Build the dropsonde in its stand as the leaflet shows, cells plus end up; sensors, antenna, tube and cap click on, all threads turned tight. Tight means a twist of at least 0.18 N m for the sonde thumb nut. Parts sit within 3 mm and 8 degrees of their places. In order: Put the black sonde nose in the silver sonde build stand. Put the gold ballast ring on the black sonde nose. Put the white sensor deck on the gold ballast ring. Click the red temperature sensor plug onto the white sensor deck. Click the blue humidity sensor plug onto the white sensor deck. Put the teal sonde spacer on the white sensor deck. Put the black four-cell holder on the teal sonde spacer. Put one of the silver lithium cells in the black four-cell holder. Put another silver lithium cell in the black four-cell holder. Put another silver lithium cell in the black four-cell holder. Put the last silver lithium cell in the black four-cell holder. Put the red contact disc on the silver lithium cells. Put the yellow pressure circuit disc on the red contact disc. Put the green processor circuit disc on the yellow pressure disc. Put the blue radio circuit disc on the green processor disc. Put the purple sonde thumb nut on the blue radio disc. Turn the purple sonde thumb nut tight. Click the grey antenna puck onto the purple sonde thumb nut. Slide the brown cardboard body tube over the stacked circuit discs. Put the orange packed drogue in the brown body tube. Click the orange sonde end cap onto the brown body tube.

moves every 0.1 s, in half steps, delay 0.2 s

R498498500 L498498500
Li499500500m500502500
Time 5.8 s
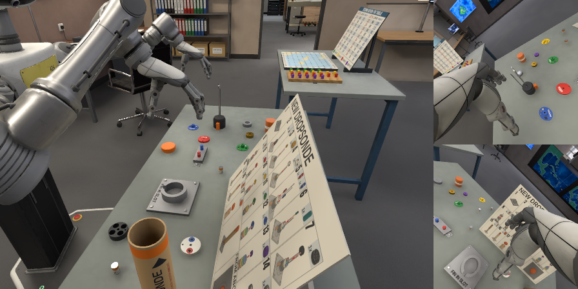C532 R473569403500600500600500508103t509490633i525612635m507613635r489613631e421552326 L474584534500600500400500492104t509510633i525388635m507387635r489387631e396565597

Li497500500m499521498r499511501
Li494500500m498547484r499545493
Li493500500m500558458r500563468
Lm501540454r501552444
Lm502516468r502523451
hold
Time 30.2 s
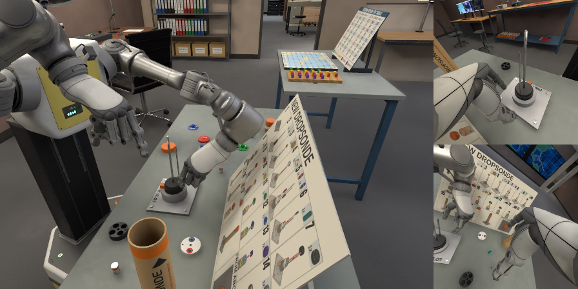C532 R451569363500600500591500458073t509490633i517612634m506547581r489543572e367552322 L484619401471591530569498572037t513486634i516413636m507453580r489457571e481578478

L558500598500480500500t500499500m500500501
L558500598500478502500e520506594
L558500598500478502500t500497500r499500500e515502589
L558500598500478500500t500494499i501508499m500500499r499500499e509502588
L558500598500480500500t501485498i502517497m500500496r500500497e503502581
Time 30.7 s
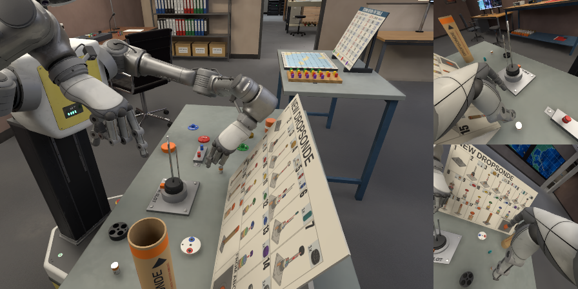C532 R451569363500600500591500458073t509490633i517612634m506547581r489543572e367552322 L499619426465591523553499585033t513484634i516416636m507453581r490457571e489582506

L558500596500480500500t500499500i500499500m499500500r500500501e502498573
L558502596500478500500t499504501m500500501r500500501e499496570
L558500598500478500500t499507501i499490501
L558500598500480500500
L558500596500480502500
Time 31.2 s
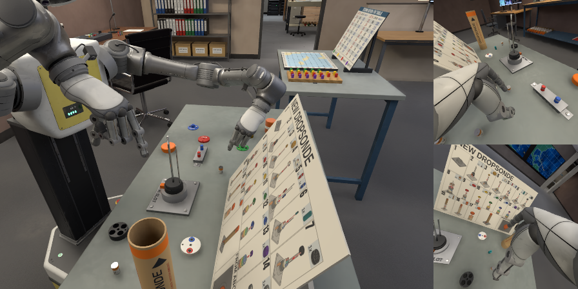C532 R451569363500600500591500458073t509490633i517612634m506547581r489543572e367552322 L516620452461591515535499594028t514480634i516419636m507453580r489457571e490582530

L555500594500480500500
L556502596500478500500
L558500596500478500500
L558500596500480500500e497480525
L552500589500482500500
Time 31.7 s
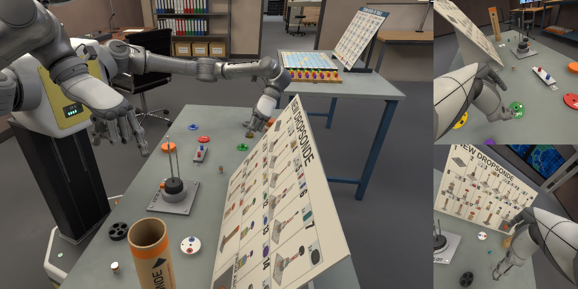C532 R451569363500600500591500458073t509490633i517612634m506547581r489543572e367552322 L532620478458591506515500599030t513481634i516417635m507453580r489457571e488581546

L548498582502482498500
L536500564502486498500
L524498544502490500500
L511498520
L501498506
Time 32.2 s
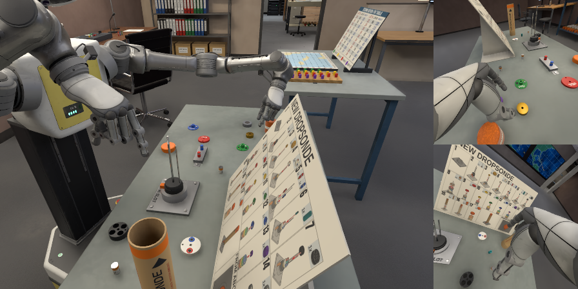C532 R451569364500600500591500458073t509490633i517612634m506547581r489543572e367552322 L545621499458591499499501600030t513481634i516417635m507453580r489457571e487577552

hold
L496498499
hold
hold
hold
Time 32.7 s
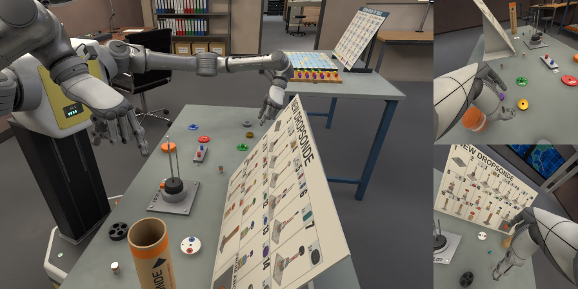C532 R451569364500600500591500458073t509490633i517612634m506547581r489543572e367552322 L546621500458591499498500600030t513481634i516417635m507453580r489457571e487576552

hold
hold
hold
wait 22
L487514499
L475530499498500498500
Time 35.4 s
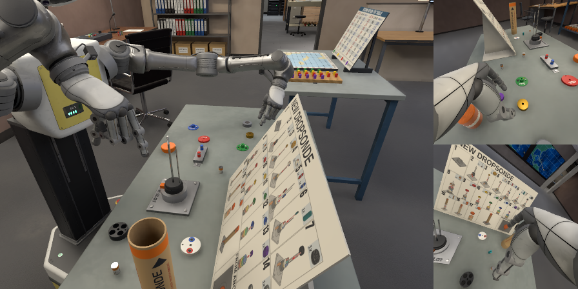C532 R451569364500600500591500458073t509490633i517612634m506547581r489543572e367552322 L546621500458591500498500600030t513481634i516417635m507453580r489457571e487576552

L467542499
L465548499t500498500i500501500
L469546499t500496500i500502500
L475538497t501491499i501507499m500500498r500500498e490516512
L481532498t501497500i500502500m500500501r500500501e493512506
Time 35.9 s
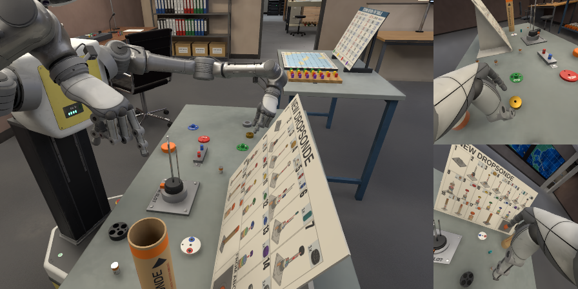C532 R451569364500600500591500458073t509490633i517612634m506547581r489543572e367552322 L539631500458591499498500600029t513480634i516417635m507453580r489457571e483582558

L484526499t501497500i500504500m500500501r500500501
L490514500t500498501i499503501
Lt501497500
Lt501496500i500505500
Lt501495500i500507500
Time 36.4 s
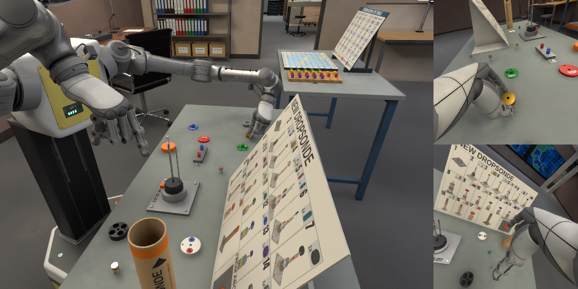C532 R451569364500600500591500458073t509490633i517612634m506547581r489543572e367552322 L536637500458591499498501600020t514475634i516423636m507453580r489457572e481586562

hold
Lt500496499i500504499
Lt501489497i502510497m500500498r500500498
Lt502481495i503516495m500500496r500500497
Lt502479495i503517495r500500497
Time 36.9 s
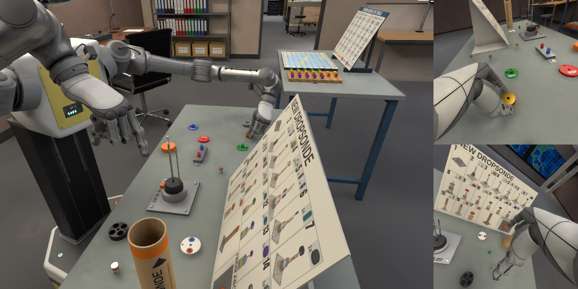C532 R451569363500600500591500458073t509490633i517612634m506547581r489543572e367552322 L536637500458591499498500600018t514474635i516427636m507453580r489457571e481586562

Lt502480495i502517495m500500497r500500497
Lt502480495m500500497r500500497
Lt502480495m500500497r500500497
Lt502480495m500500497r500499497
Lt502480495m500500497r500499497
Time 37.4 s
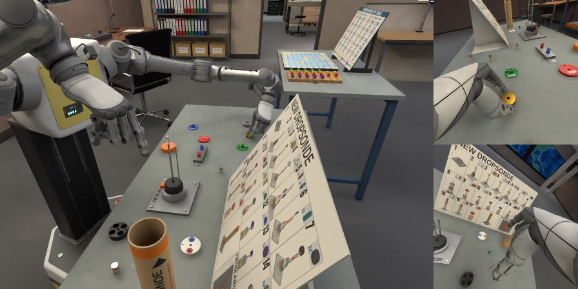C532 R451569364500600500591500458073t509490633i517612634m506547581r489543572e367552322 L536637500458591499498500600016t515473634i517429635m507453575r489456566e481586562

Lt502480495m500500497r500499497
L496492499t502480495m500500497r500499497
L496472499t502480495m500500497
L493450495t501486497i501512497m500499498r500499498
L484438483t501491498i501508498m500499498r500499499
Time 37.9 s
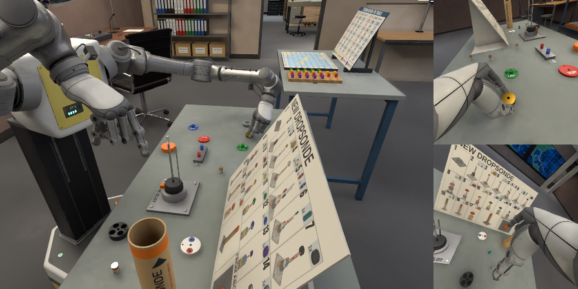C532 R451569363500600500591500458073t509490633i517612634m506547581r489543572e367552322 L535637499458591499498500600016t515473634i517428635m507453570r489455562e481586562

L471436461t501489498i501510498m500499499
L456438438t501487497i501512497
L442442422t502485496i502514496
L437442415t502483495i503516495e507486494
L434442414t502482495i503518495e511486485
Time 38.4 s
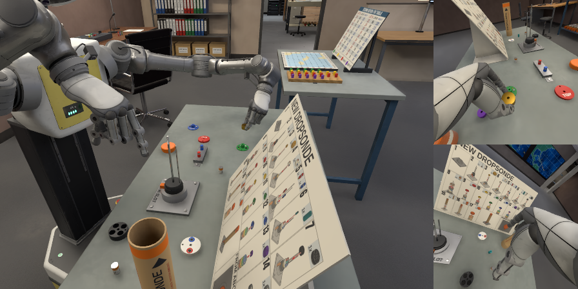C532 R451569364500600500591500457073t509490633i517612634m506547581r489543572e367552322 L528621489459591499498500600017t515473634i516428636m507452568r489454560e480581565

L434442412t502481495e513490477
L436442412498502502500t502481495i503518494e518486468
L436444412498504502500t502481495i503519494
L433444410498508500500t502481495
L433446410498512500500t502481495
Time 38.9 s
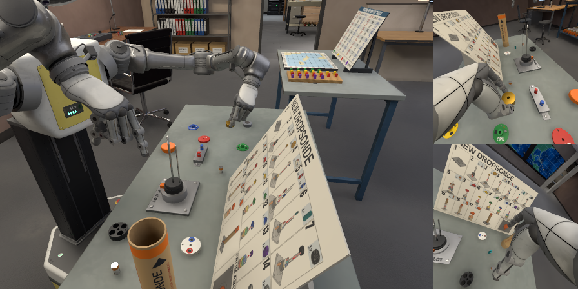C532 R451569363500600500591500458073t509490633i517612634m506547581r489543572e367552322 L511606466458591500499500600016t515472634i517428635m507452568r489454560e483577561

L433448410500516500500t502481495
L433450408500518500500t502481495
L433452408498522500500t502481495i502518495
L431454409498528500500t502481495
L431456407498530500500t502481495
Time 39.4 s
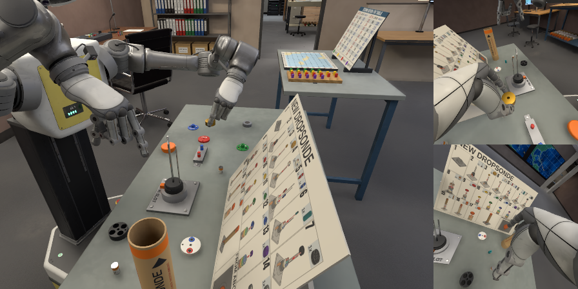C532 R451569363500600500591500458073t509490633i517612634m506547581r489543572e367552322 L493592441459591506514500599016t515472634i517428635m507452568r489454560e490573543

L431456407500532500500t502481495e507470380
L433458408500532498500t502481495
L436460414498532498500t502481495
L441468425498528500500t502481495
L455476442500522500500t502481495
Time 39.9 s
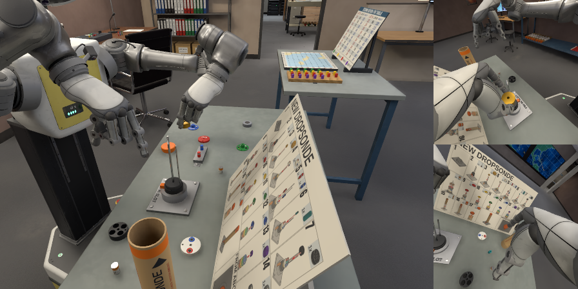C532 R451569363500600500591500457073t509490633i517612634m506547581r489543572e367552322 L475581415463591518542500591016t515472634i516428635m507452568r489454560e493566512

L469492462500514500500t502481495
L482512481498508500500t501481495
L492520493t501481495
L498512500t501481495
Lt501481495
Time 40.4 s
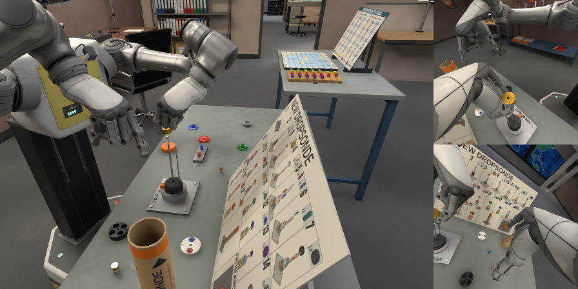C532 R451569363500600500591500458073t509490633i517612634m506547581r489543572e367552322 L466580403465591523556500583016t515472634i516428635m507452568r489454560e489563493

Lt501481495
Lt501481495
Lt501481495
Lt501481495i503519494
Lt501481495
Lt501481495
Lt501481495
Lt501481495
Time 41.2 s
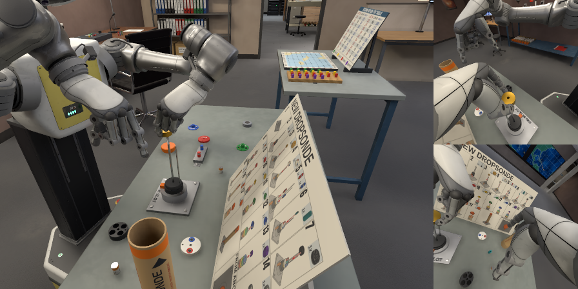C532 R451569363500600500591500458073t509490633i517612634m506547581r489543572e367552322 L466581403465591523556500583016t515472634i516428635m507452568r489454560e489564493

Lt501481495
Lt501481495
L501500504t501481495
L503500505502500498500t501481495
L506502507t501481495
L501504506502500500500t501481495
L499504504t501481495
L498502502t501481495
L498502502t501481495
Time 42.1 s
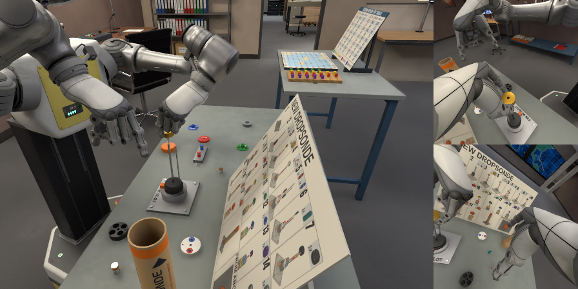C532 R451569363500600500591500458073t509490633i517612634m506547581r489543572e367552322 L467582404466591524556499583016t515472634i516428635m507452568r489454560e489564493

L498504502t501481495
L498504502t501481495
L498502502t501481495
L499504504t501481495
L499504504t500481495
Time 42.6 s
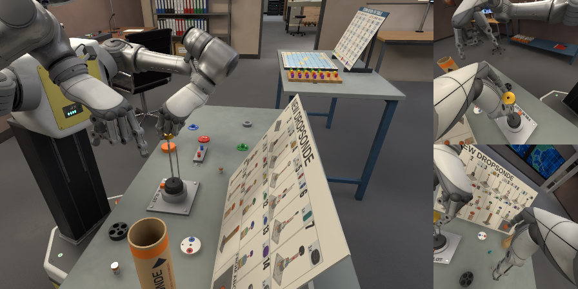C532 R451569363500600500591500458073t509490633i517612634m506547581r489543572e367552322 L467583404466591524556499583016t515472634i516428635m507452568r489454560e489565493

L498502502t500481495
L498500502t500481495
Lt500481495
Lt500481495
Lt500481495
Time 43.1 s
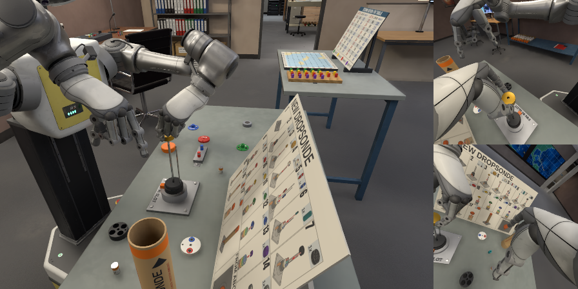C532 R451569363500600500591500458073t509490633i517612634m506547581r489543572e367552322 L467584404466591524556499583016t515472634i516428635m507452568r489454560e489566493

Lt500481495
Lt500481495
L498504502t500481495
L498524502t500481495
L499546504t500481495
L501566504t500481495e497534507
L500578502t500481495
L500580502t500481495
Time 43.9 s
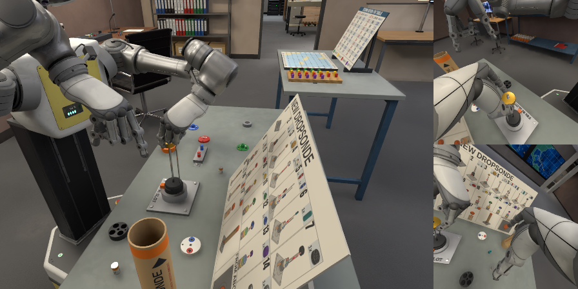C532 R451569363500600500591500458073t509490633i517612634m506547581r489543572e367552322 L467592404466591524556499583016t515472634i516428635m507452568r489454560e488569494

L498580502t500481495
L498578502t500481495
L499570504t500481495
L499552504t500481495
L498534502t500488497i502511497
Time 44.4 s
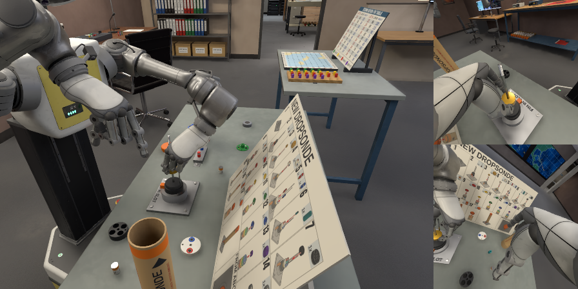C532 R451569363500600500591500458073t509490633i517612634m506547581r489543572e367552322 L467614404466591524556499583016t515472634i516428635m507452568r489454560e487581496

L498524502t500498500i500502500
L498516502t500501500i500499500
hold
Lt500501500
L501498504t500501500i500500499
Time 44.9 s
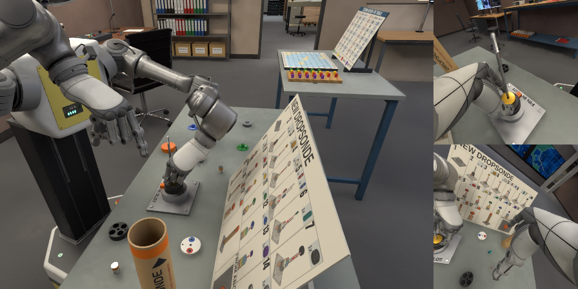C532 R451569363500600500591500458073t509490633i517612634m506547581r489543572e367552322 L467622404466591524556499583018t515473634i516426636m507452568r489454560e485587496

Lt499504500i500497500
Lt499506500i500493500m500501505r500502504
L498498502i500493500m500502508r500501506
Rt501505501i500491502 L507490496t500502500i500497500m500501509r500501506
R498494502t501509501i499488502 L521478485m500500507r500501506
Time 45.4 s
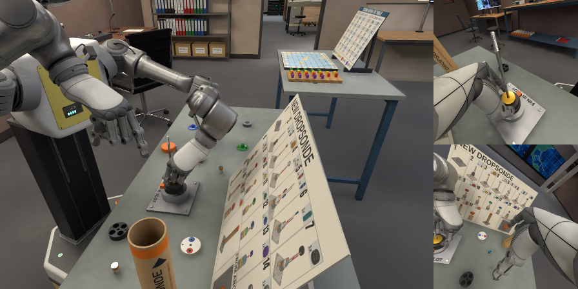C532 R451569363500600500591500458073t509490633i517612634m506547581r489543572e367552322 L467622404466591524556499583025t514478634i516420635m507452570r489455563e485587496

R498494502t502511500i500486501 L538470486500498500500r500501505
Rt502510500i500489500 L549468500500492500500m499500502
Rt502509500i500492500 L559466526500484500500e516474525
Rt501505500i500497500 L566468559500476498500m500500501e524482564
Rt501504500i500498500 L565468584498470498500e525490597
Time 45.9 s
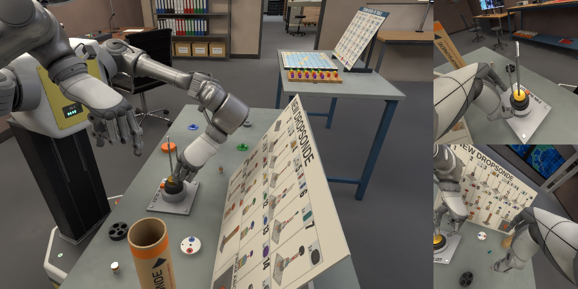C532 R451569363500600500591500458051t511503634i516595636m506547581r489543572e367552322 L477616402465591523552499585027t514479634i516419635m507453579r489456571e485583493

Ri500497500r500500499 L563466601498464500500
Rt501514499i501485499m500500497r500501497 L543464612500462500500
Rt500502500i500500499m501500500r500500499 L517466617500462502500
Ri500504500r500500501 L494468614500466502500
Ri499508500m500500501 L478470607500470502500
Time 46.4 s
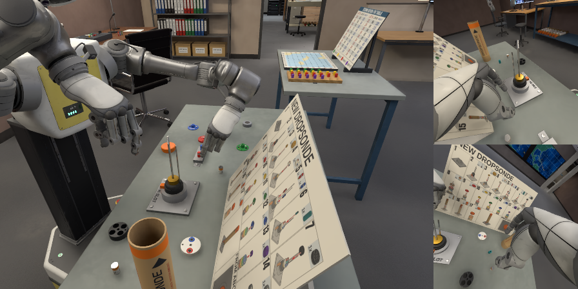C532 R451568363500600500591501458034t513515634i517584635m506547579r489544570e367552322 L492607426461591510523499597027t514479634i516419635m507453580r489456571e491580522

L474476589500476502500
L479482566500482502500
L488490537502490502500
L495496513
L498500502500500500500
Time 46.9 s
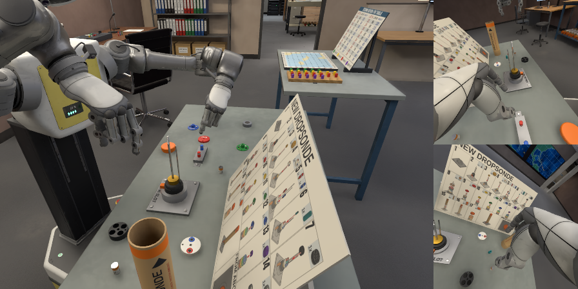C532 R451568364500600500591500458043t512510634i516592635m507547580r489543572e367552322 L487601449459591500499500600027t514479634i516419635m507453580r489456571e486577555

L498498500
L497498503500500500500
hold
hold
hold
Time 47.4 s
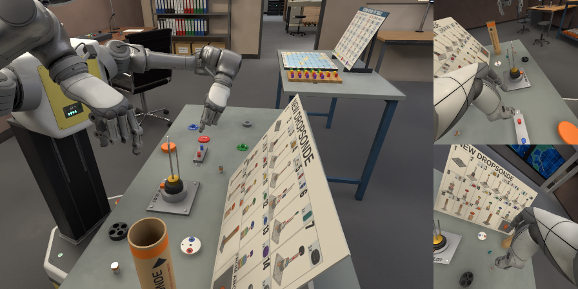C532 R451568363500600500591500458043t512510634i516592635m507547580r489543572e367552322 L487601450459591500498499600027t514479634i516419635m507453580r489456571e485576557

R496496501 L500498498
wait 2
L498500500
hold
R498500502
R503502503
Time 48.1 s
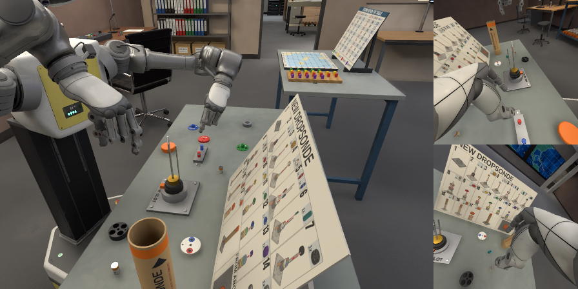C532 R450568363500600500591500458043t512510634i516592635m507547580r489543572e367552322 L487601450459591500498499600027t514479634i516419635m507453580r489456571e485577557

R511508506502500500500e509498502
R526520507505500497500e507494503
R539532510509500496500e507490503
R549546510511502496500e509490502
R555556509513502493500e511488504
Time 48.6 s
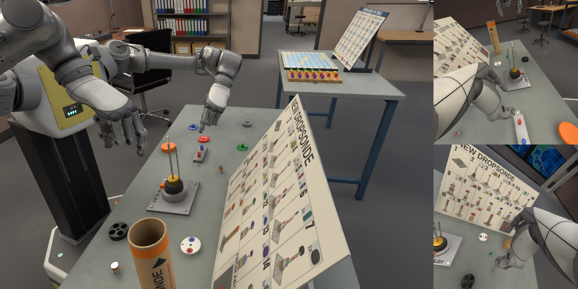C532 R454571364500600502591501458043t512510634i516592635m507547580r489543572e368551322 L487601450459591500498499600027t514479634i516419635m507453580r489456571e485577557

R558568504514504491500e509484504
R557578498516506490500e511482506
R551582489516508490500e509486504
R545586480516510490500e505482503
R535588472516510490500e503478503
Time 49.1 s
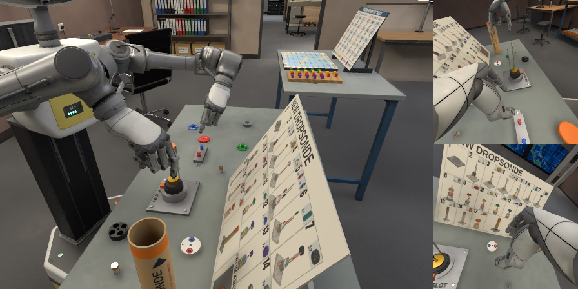C532 R469587366505599514589502455043t512510634i516592635m507547580r489543572e370546323 L487601450459591500498499600027t514479634i516419635m507453580r489456571e485577557

R525582464514510489500e503482503
R513574456512512489500e500486502
R504566454510512490500e500486502
R499554457509510492500e500488502
R496540462507508492500e500492502
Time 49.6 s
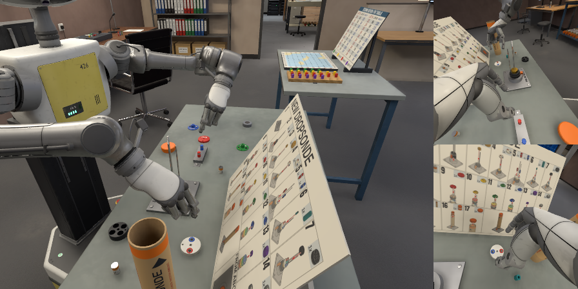C532 R478610358514595526585502447043t512510634i516592635m507547580r489543572e371541324 L487601450459591500498499600027t514479634i516419635m507453580r489456571e485577557

R494528471505506495500e500492502
R494516483e502494502
R497506495e509500502
hold
hold
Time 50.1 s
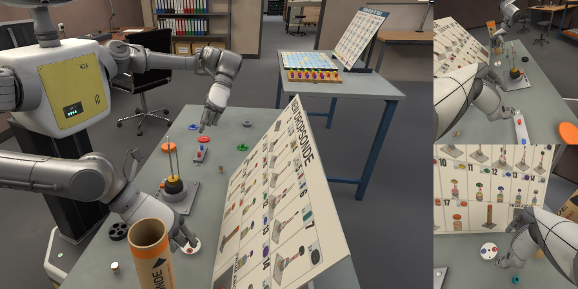C532 R478621349521593531582501442043t512510634i516592635m507547580r489543572e370538324 L487601450459591500498499600027t514479634i516419635m507453580r489456571e485577557

R504512509500500498500
R508530519500498498500
R513544524
R516548525500498500500t500502500i500498500
R513542524t500505500i500495500r500500499
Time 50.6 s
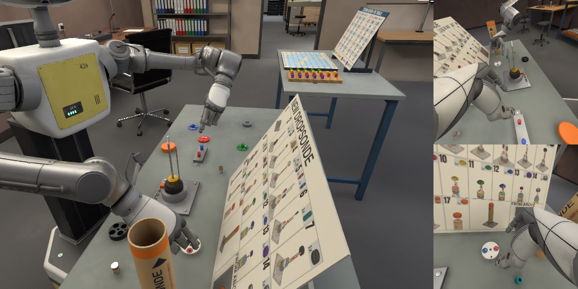C532 R479624351521593531582500443043t512510634i516592635m507547580r489543572e373540325 L487601450459591500498499600027t514479634i516419635m507453580r489456571e485577557

R508536519500498498500t500501500i500498500
R505530515t500503500i500496500
R503528512i500495500
R502516508r500500501
Rt500502500i500495500
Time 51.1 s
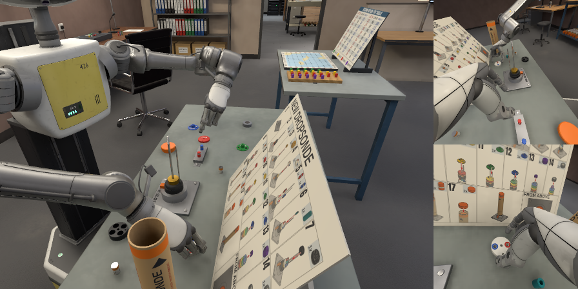C532 R483635356521592531583500444038t512513634i516588635m507547580r489543571e380547326 L487601450459591500498499600027t514479634i516419635m507453580r489456571e485577557

R498500500i500495500
Rt500502500i500495500
Rt500503500i500496500
Rt500499500i500501500
Rt500504500i500497500r500500499
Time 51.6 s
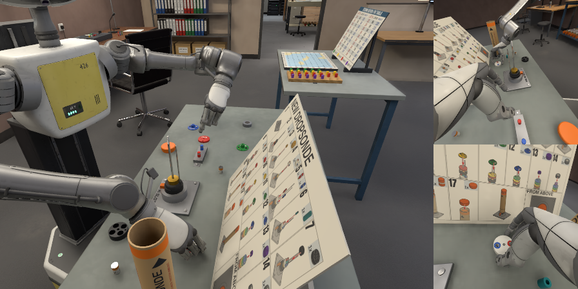C532 R483638357521592531583500444032t513515634i516580635m507547580r489543572e381549326 L487601450459591500498499600027t514479634i516419635m507453580r489456571e485577557

Rt500508499i501492499m500500497r500500497
Rt500512499i501488498
Rt500511499m500500496r500500497
Rt501513499i501488498m500500497r500500497
Rt501513499m500500497r500500497
R498496500t501513498i501489498m500500497r500500497
R498478500t501513498m500500497r500501497
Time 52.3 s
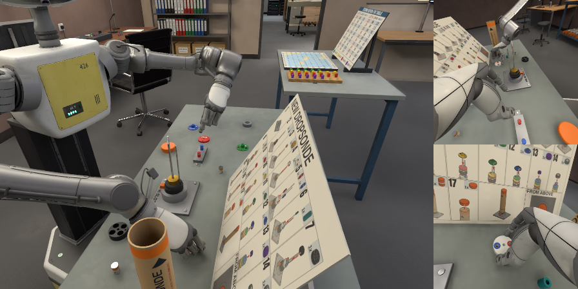C532 R483638357521592531583500444030t513516634i516578635m507547575r489543567e381549326 L487601450459591500498499600027t514479634i516419635m507453580r489456571e485577557

R498456502500502500500t501513498m500500497r500501497
R491440508500514500500t501513499m500500497r500501497
R485434516500528500500t501513499m500500497e495464503
R475436526500548502500t501512499m500501498r500501498e508464509
R471436535500564500500t501513498m500501498
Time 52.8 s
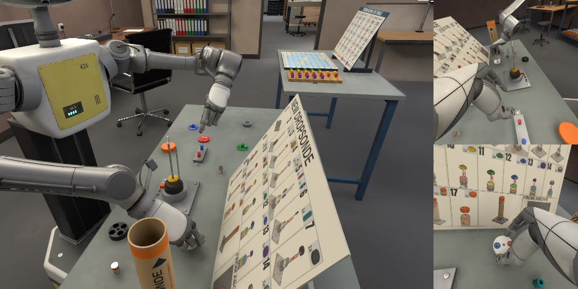C532 R483630357523592531580500441030t513516634i516578635m507547571r489545563e379545326 L487601450459591500498499600027t514479634i516419635m507453580r489456571e485577557

R467436538498574500500t501513498m500502499r500502499
R468434540498578500500t500513498
R468434542500578502500t500512499
R466434542500578502500t500512499
R466436540498578502500t500512499e584470557
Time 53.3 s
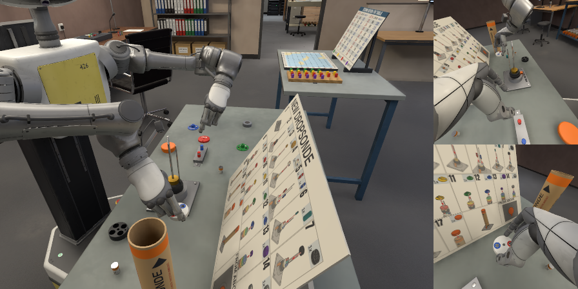C532 R475613365537592513534500406031t513517634i516578635m507549568r489547560e386536330 L487601450459591500498499600027t514479634i516419635m507453580r489456571e485577557

R468436542498578502500t500513498e581446570
R468436542500578502500t500513498e572422585
R468436542500578502500t500513498e556412588
R470434539500580502500t500512499e542412591
R472434539500580502500t500512499e530414592
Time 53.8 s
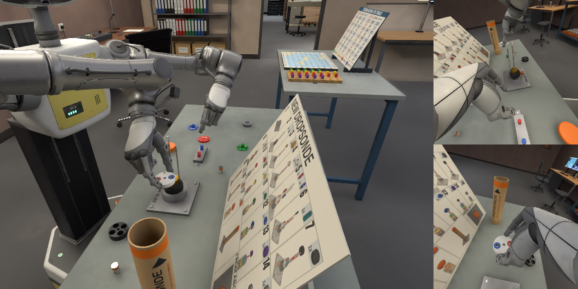C532 R467596374536592486463501407031t513517634i516578635m507549568r489547560e405523346 L487601450459591500498499600027t514479634i516419635m507453580r489456571e485577557

R476440538500578502500t500512499e524422591
R480446541500578502500t500513498e521434589
R491458543502580502500t500513498e524464575
R502468545502580500500t500513498e531500547
R510482545502580500500t500512498e537526527
